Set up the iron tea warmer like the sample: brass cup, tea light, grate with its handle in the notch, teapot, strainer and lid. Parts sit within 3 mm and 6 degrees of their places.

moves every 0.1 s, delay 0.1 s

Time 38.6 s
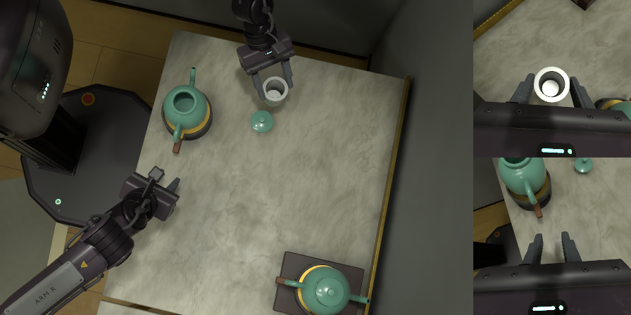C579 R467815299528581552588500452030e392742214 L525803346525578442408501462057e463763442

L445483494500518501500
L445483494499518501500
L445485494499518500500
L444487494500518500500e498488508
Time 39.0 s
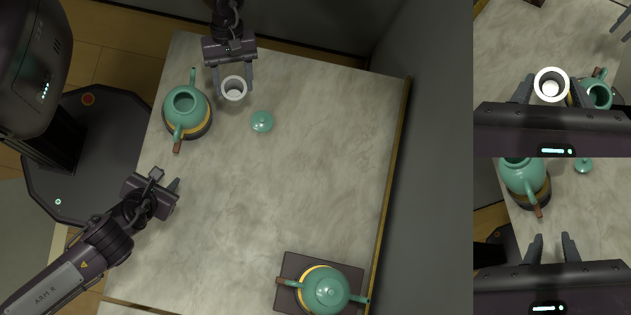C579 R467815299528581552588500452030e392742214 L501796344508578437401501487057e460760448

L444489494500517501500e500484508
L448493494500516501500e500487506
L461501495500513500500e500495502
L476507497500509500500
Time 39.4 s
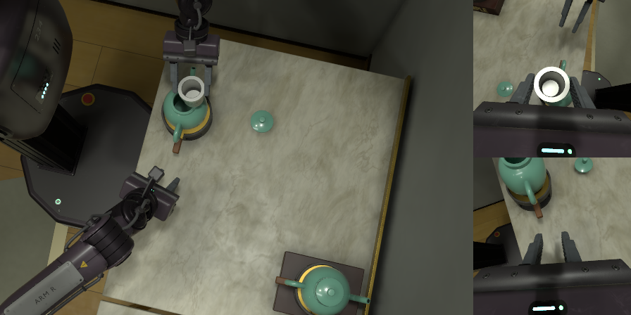C579 R467815299528581552588500452030e392742214 L481792342494578437400500510057e458755452

L488506499
L496502499
L498500499500501500500
hold
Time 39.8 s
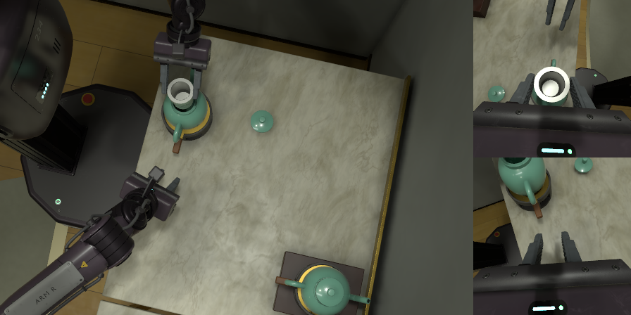C579 R467815299528581552588500452030e392742214 L474795342489578438402500518057e458755452

hold
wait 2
L499504499
L499509499
L499512499
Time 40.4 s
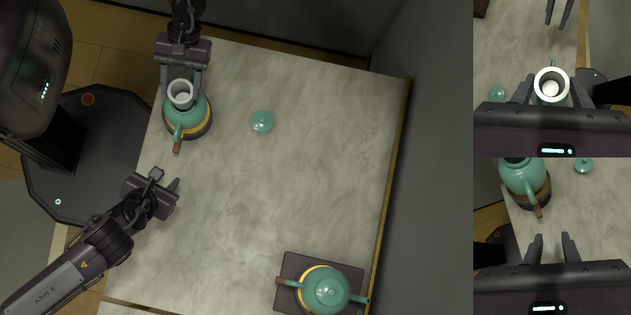C579 R467815299528581552588500452030e392742214 L474795341489578438402500518057e458755452

L499513500
L498515500
L498518499
L499519499
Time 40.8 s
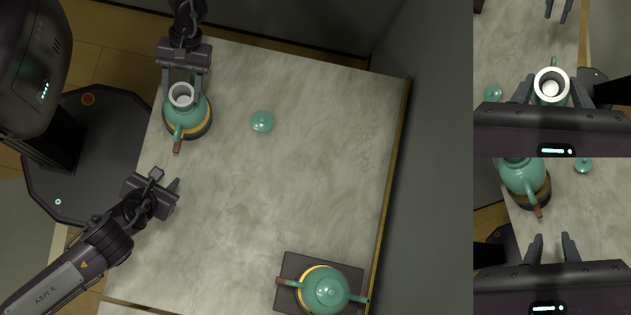C579 R467815299528581552588500452030e392742214 L475800341489578438402500518057e456757452

L499518499
L498514500
L498511499
L499508499
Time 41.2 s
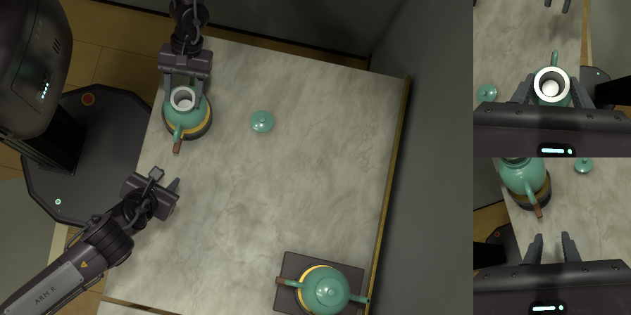C579 R467815299528581552588500452030e392742214 L475809341489578438402500518057e455759453

L499505499
hold
hold
L498500500500500500515
hold
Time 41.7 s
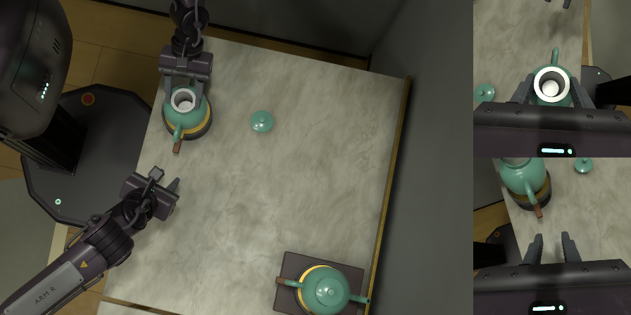C579 R467815299528581552588500452030e392742214 L475812341489578438402500518057e454760452

hold
L499500499
hold
hold
R500500500500501500511
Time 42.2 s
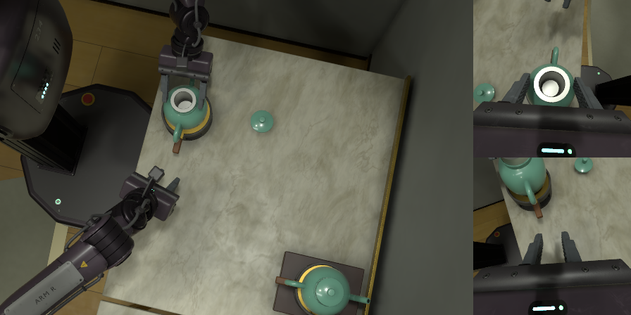C579 R467815299528581552588500452030e392742214 L474812341489578438402500518072e454760453

R506502505
R515504511501501500500
R526506518501503499500
R535507523501504499500 L499498499
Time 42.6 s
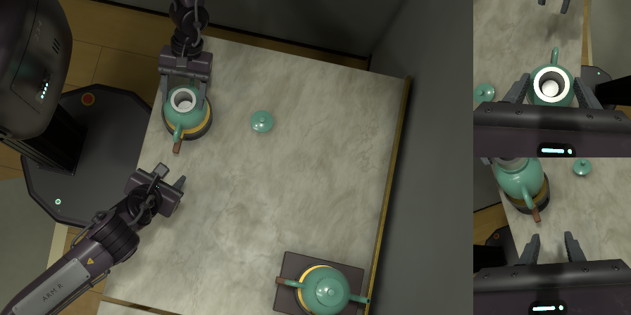C579 R471816302529581552587500451041e397744215 L474812341489578438402500518072e454760453

R538508526501504499500 L499489500500499500500
R539509527501505499500e549517523 L500479504500497500500
R538510527501505499500 L502472517501493500500
R539510527501505499500 L505468532502489500500
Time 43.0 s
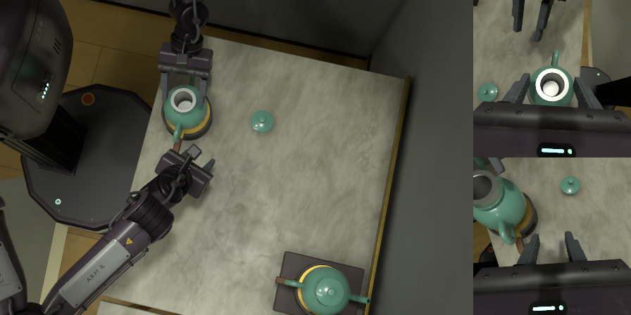C579 R488820314533579551584500445041e415753222 L475807342490578438401500516072e454758454

R538511528501505499500 L507470541502487500500
R537513528501505499500 L507474545502487500500
R535515526501504499500 L508477546502487500500
R532516523501504499500 L508480544502488500500
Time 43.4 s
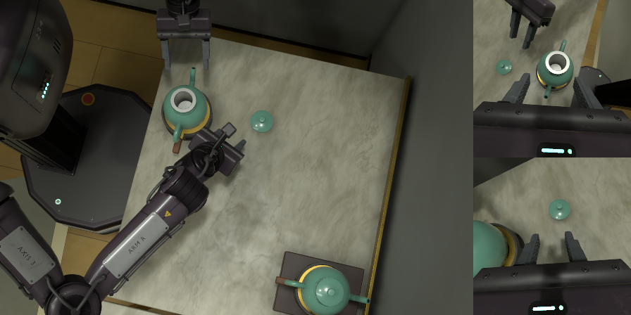C579 R506825327537579549579501439041e431759234 L478794360502579439400500497072e441739467

R523515517501504499500 L506485534502491500500
R513513510 L504490523501493500500
R505507504500501499500 L502495511
L499499503
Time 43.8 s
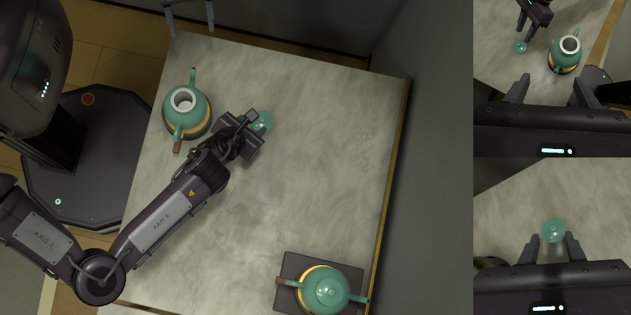C579 R517832335540578548576501436041e439763244 L482787375510581442402500482072e424717471

hold
hold
hold
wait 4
R503507504
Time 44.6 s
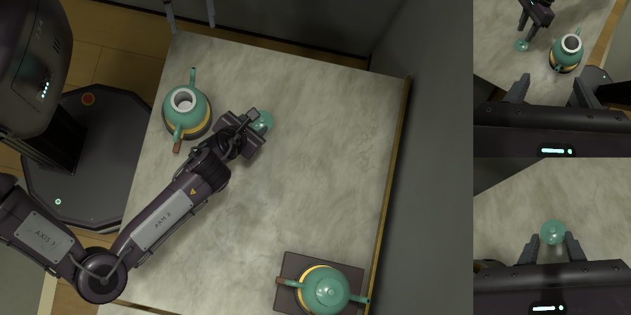C579 R518832336541578548576500435041e439764245 L482787376511581442402500482072e422716471

R507514508
R507517511
R507516510500500500471
R504511506
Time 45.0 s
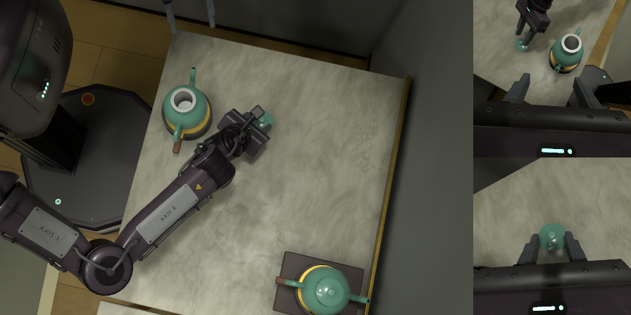C579 R521837339541578548576500435041e442766249 L482787376511581442402500482072e422716471

R502505503
R500502501
hold
hold
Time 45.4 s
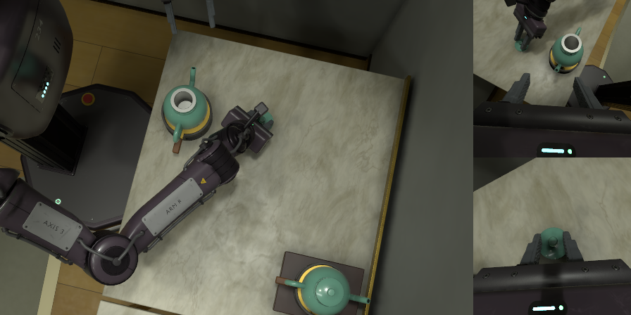C579 R522841341541578548576500435027e443767253 L482787376511581442402500482072e422716471

R498499499500500500494
hold
R499498499500500500494
R499490499500500500504
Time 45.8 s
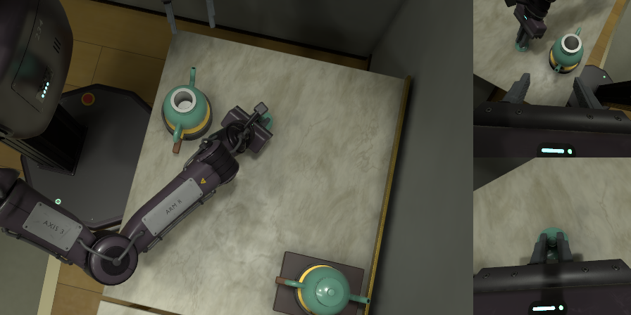C579 R522841341541578548576500435015e443767253 L482787376511581442402500482072e422716471

R498479499
R493466499
R486457500
R480454501
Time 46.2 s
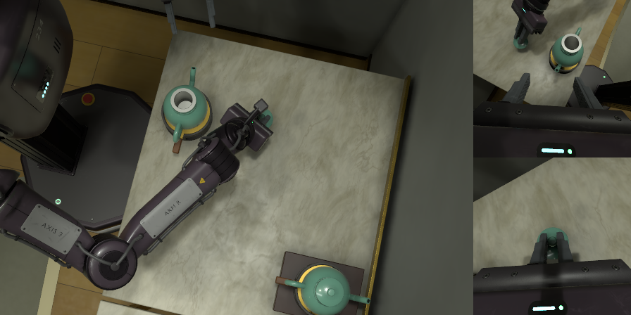C579 R521832341541578548576500435015e443764250 L482787376511581442402500482072e422716471

R474457502500499500500
R469460502
R466462501
R462466502
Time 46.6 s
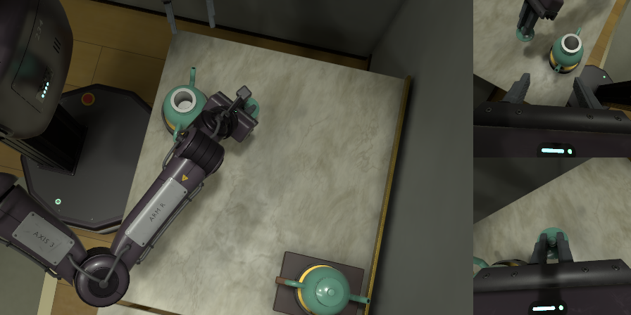C579 R511812342541578548576500435015e442758243 L482787376511581442402500482072e422716471

R459469503
R456474503500499500500
R454480502
R454492503
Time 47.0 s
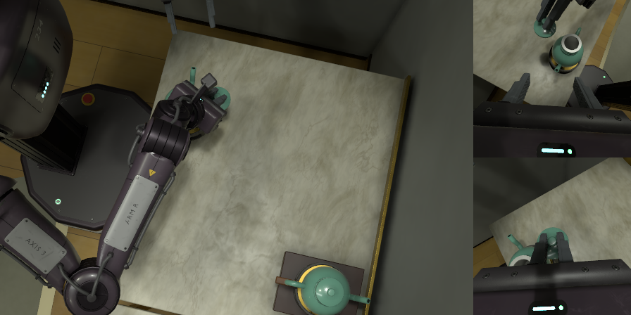C579 R493799343541578548577500436015e439754239 L482787376511581442402500482072e422716471

R457503503
R471512502
R487516500
R496511499
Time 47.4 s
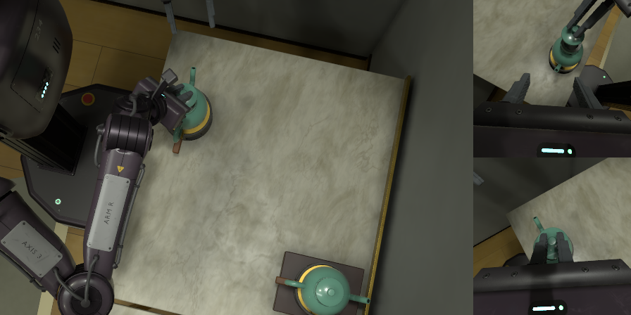C579 R477799344541578548577499436015e437755237 L482787376511581442402500482072e423716471

hold
hold
hold
R499504500
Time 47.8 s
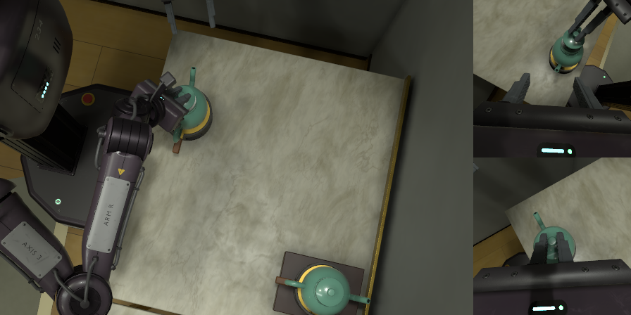C579 R476802344540578548577500436015e435757236 L482787376511581442402500482072e423716471

R499508500
R499508499
R498506499
R498505499
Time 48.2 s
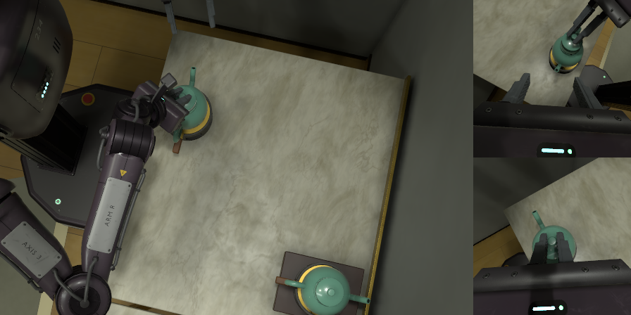C579 R476805344540578548577500436015e435758236 L482787376511581442402500482072e423716471

R498504499
R499502500
hold
R498500499
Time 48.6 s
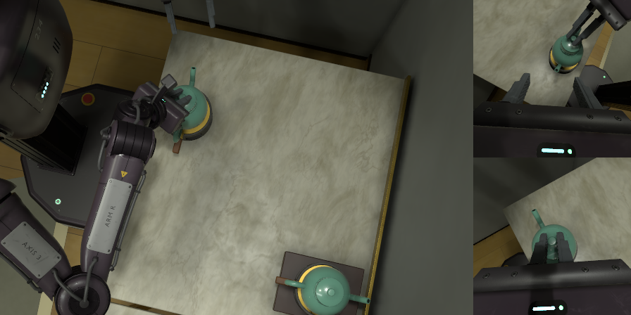C579 R476806345540578548577500436015e434759236 L482787376511581442402500482072e423716471

hold
hold
hold
R499500499500500500517
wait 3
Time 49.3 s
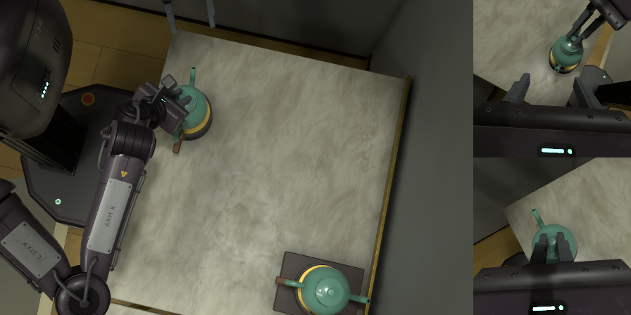C579 R476806344540578548577500436023e434759236 L482787376511581442402500482072e423716471

hold
hold
R498494499500500500530
R498485499
R496477491
